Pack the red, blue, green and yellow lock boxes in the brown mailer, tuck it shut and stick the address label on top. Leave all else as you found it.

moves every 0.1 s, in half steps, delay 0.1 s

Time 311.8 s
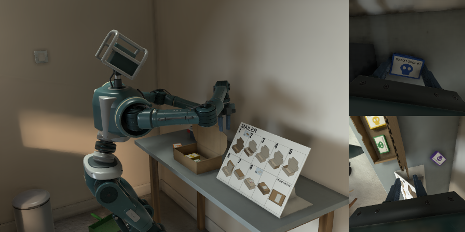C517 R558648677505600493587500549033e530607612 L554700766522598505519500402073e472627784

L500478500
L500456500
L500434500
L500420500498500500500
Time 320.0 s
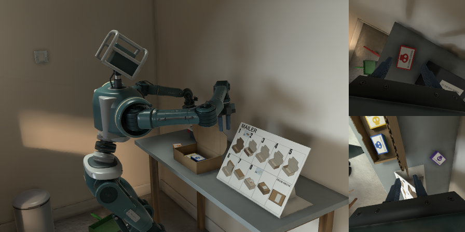C517 R558648677505600493587500549033e530607612 L526689829517598515568500426076e445620806

L505542507
L502520502
hold
L500500500
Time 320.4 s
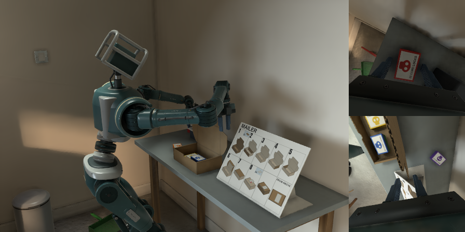C517 R558648677505600493587500549033e530607612 L527699831517597515568500426076e448625804

L500500500500500500467
hold
hold
hold
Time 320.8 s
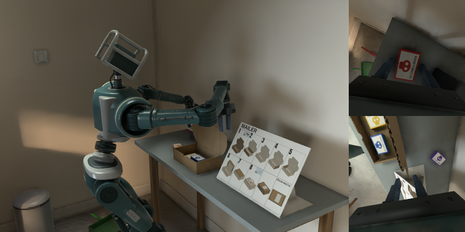C517 R558648677505600493587500549033e530607612 L527699831517597515567500426064e448625804

hold
hold
L500484500
L500456500500500500494
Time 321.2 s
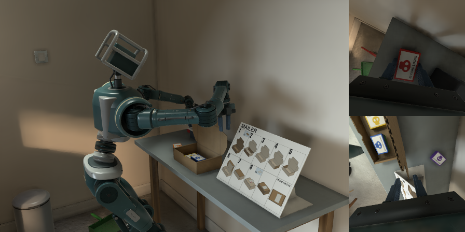C517 R558648677505600493587500549033e530607612 L527699831517597515568500426049e448625804

L500434500
L500426500
L500444498
L500472500
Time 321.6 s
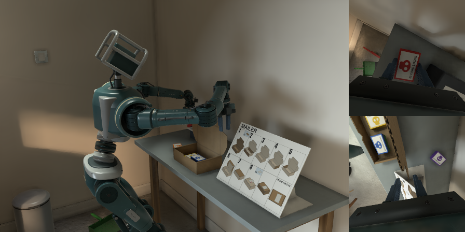C517 R558648677505600493587500549033e530607612 L527688831517597515568500426049e445620806

hold
hold
hold
L488490478500504500500
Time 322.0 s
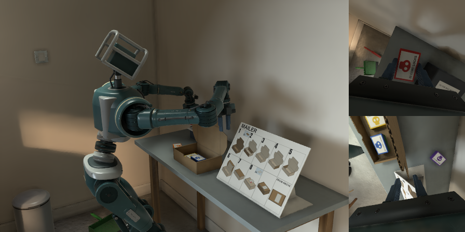C517 R558648677505600493587500549033e530607612 L527684831517597515568500426049e445618806

L475478453502508500500
L460464427502512502500e443470521
L451458407500514502500
L448458393498514502500
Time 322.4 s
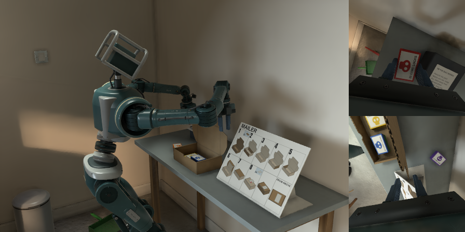C517 R558648677505600493587500549033e530607612 L521679820517597515563501422049e438615809

L451466385498514502500
L458476380500512502500
L462486377500510502500
L471494374
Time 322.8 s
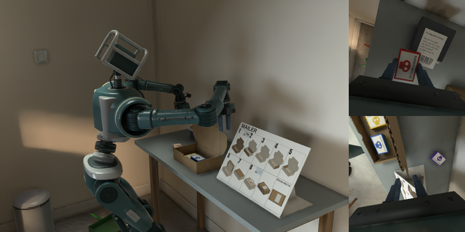C517 R558648677505600493587500549033e530607612 L510673796518597513555501417049e429612812

L477504370498504500500
L480510369498504500500e548498488
L482512369498504500500e556498485
L483512371500504498500e571500476
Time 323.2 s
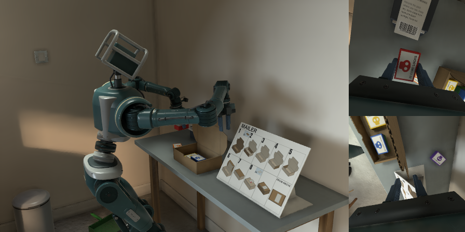C517 R558648677505600493587500549033e530607612 L504673769519597512553500415049e434612810

L487514372500504498500
L497510371498504500500
L506510370
L523506372500502500500
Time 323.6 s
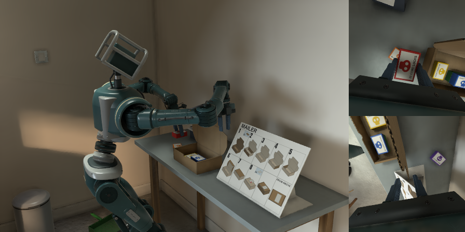C517 R558648677505600493587500549033e530607612 L502676743520597511550499414049e451613803

L537504376500504500500e607506410
L551506381e596500405
L558510390e583506399
L547540425500502500500
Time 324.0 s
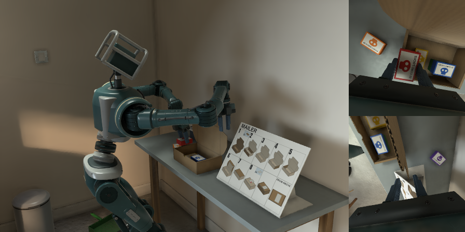C517 R558648677505600493587500549033e530607612 L509677717520597511549500413049e473614785

L532570466
L517572494
L508554503498500500514
L504528502500500500510
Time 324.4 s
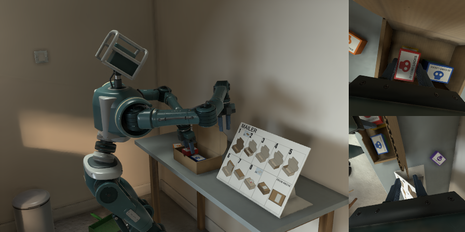C517 R558648677505600493587500549033e530607612 L515689709520597511548500412049e480621773

L500512502500500500500
hold
L500496502
L498474500
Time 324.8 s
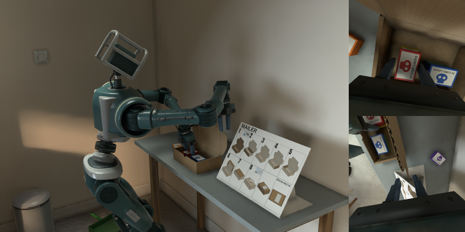C517 R558648677505600493587500549033e530607612 L515692709520597511548500412059e480623773

L494446499500502500500
L485422504500510502500
L478408512502522504500
L473404525503536508500
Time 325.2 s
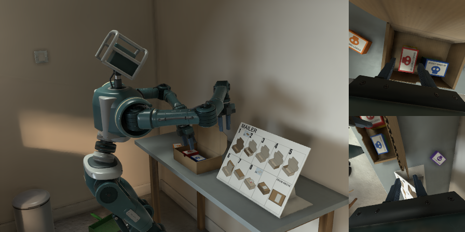C517 R558648677505600493587500549033e530607612 L513680710520598510544500410059e479618775

L468406534503546510500
L465410540503552512500
L465414540503556512500
L477426542505558513500
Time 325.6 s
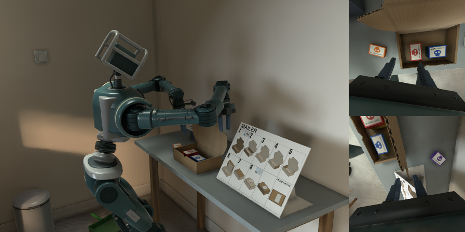C517 R558648677505600493587500549033e530607612 L507660717516599507512505401059e473607784

L489440541505558513500
L503456541504556515500
L513466540505556513474
L525478541505556513500
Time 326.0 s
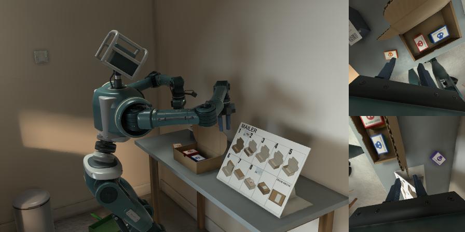C517 R558648677505600493587500549033e530607612 L505648726509600505470507405059e467602790

L533488540503556512500
L540498539503556512500e505498495
L546504538503556512500
L548506534503554510500
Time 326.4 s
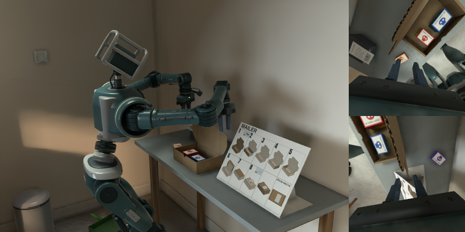C517 R558648677505600493587500549033e530607612 L513646734501600505435505424033e466602791

L545508532503548508500
L533508526503538506500
L524506517503526504500
L513502508502514502500
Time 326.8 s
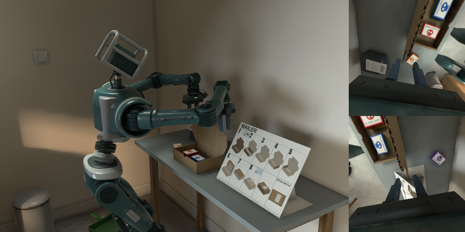C517 R558648677505600493587500549033e530607612 L521648740497600508414501448033e469603788

L506500503
hold
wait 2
R502500502 L500500502
R503500506 L502500504 B498499500
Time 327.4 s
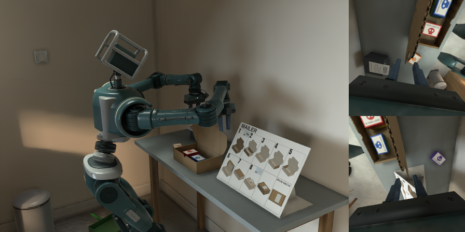C517 R558648677505600493587500549033e530607612 L523648741496600508412501452033e470603787

R505500509 L505500509 B496497500
R505500511 L507500511 B494496500
R508500513 L508500515 B493495500
R510500517 L510500519 B492494500
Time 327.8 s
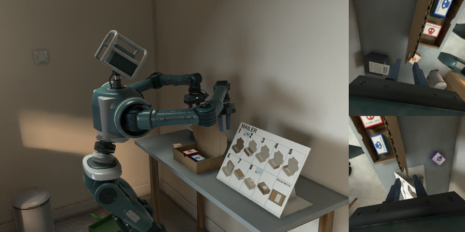C517 R558648678505600493587500549033e530607613 L523648741497600508412501452033e468603786

R512500522 L512500522 B491493499
R513500522 L513500522 B490492499
R515500524 L513500524 B488491500
R515500526 L515500526 B488491500
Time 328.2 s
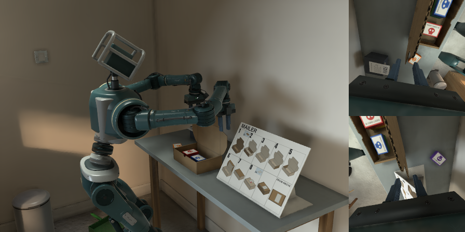C517 R558648677504600493587500549033e528607613 L523648741496600508412501452033e466603782

R515498528 L515500528 B487491500
R517500530 L517500530 B487490499
R517500530 L517500530 B486490500
R517500528 L517500528 B486490500
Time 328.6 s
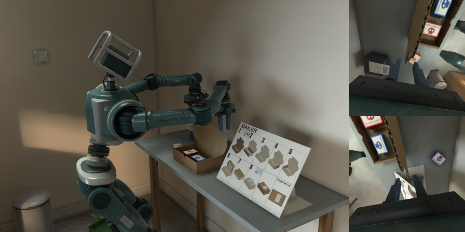C517 R558648677504600493587500549033e525606614 L523648741496600508412501452033e462603777

R517500528 L517500528 B487490500
R517500530 L517500528 B487490499
R517500528 L517500526 B488491499
R515500526 L515500526 B488491500
